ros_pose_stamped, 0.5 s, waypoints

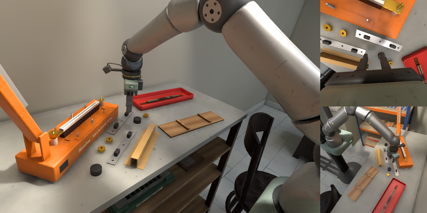R 667 38 92, 0 0 -100, 82 -57 0, 34. Base. Camera 107 484 465, 59 -67 -45, -70 -71 13
pose: {position: {x: 0.6669, y: 0.0378, z: 0.0918}, orientation: {x: -0.885, y: -0.465, z: 0.000, w: 0.001}}
gripper: {position: 0.0344}
base: {forward: 0.0000, left: 0.0000, turn_left: 0.000}

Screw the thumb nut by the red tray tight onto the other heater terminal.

pose: {position: {x: 0.6807, y: -0.0734, z: 0.0594}, orientation: {x: -0.779, y: -0.626, z: -0.002, w: 0.001}}
base: {forward: -0.0002, left: 0.0000, turn_left: 0.000}
